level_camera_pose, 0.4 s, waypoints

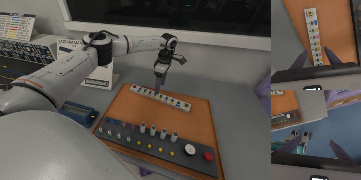R 394 125 -105, 0 100 0, 77 0 -64, 128. L 141 436 507, 0 100 0, -49 0 -87, 76. Base. Head 40 42. Camera 529, 0 67 74, 100 0 0
R599531224500600500577500436128 L535609377500600500451500413076 B500500500 E500500

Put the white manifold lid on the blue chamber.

L535627377500600500451500413076
